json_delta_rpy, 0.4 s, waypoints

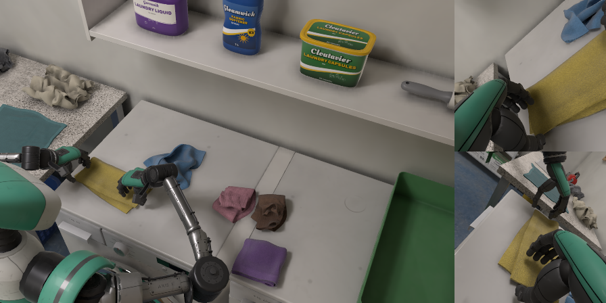R 474 -51 886, 1 13 -99, 6 99 13, 51, tips 15 14 124, 21 80 125, 4 80 125, -12 80 121, -27 82 109. L 486 171 886, 13 -2 -99, -99 8 -13, 51, tips 15 -14 124, 21 -80 126, 4 -80 125, -12 -80 121, -27 -82 109. Base. Camera -224 -719 2066, 62 30 -72, 44 -90 0

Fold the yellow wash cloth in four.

{"right": {"position": {"x": 0.3, "y": 0.5, "z": -17.8}, "thumb": {"thumb_x": 0.1, "thumb_y": 0.6, "thumb_z": 0.0}, "index": {"index_x": 0.0, "index_y": 0.2, "index_z": 0.0}, "middle": {"middle_x": 0.0, "middle_y": 0.1, "middle_z": 0.0}, "ring": {"ring_x": 0.0, "ring_y": 0.2, "ring_z": 0.0}, "little": {"little_x": -0.1, "little_y": 0.2, "little_z": 0.0}}, "left": {"position": {"x": 0.6, "y": -0.1, "z": -18.3}, "grip": 0.53, "thumb": {"thumb_x": 0.2, "thumb_y": 0.2, "thumb_z": 0.0}, "index": {"index_x": 0.0, "index_y": -0.2, "index_z": 0.0}, "middle": {"middle_x": 0.0, "middle_y": -0.1, "middle_z": 0.0}, "ring": {"ring_x": 0.0, "ring_y": -0.2, "ring_z": 0.0}, "little": {"little_x": 0.0, "little_y": -0.1, "little_z": 0.0}}, "base": {"forward": 0.0, "left": -0.2, "turn_left": 0.0}}
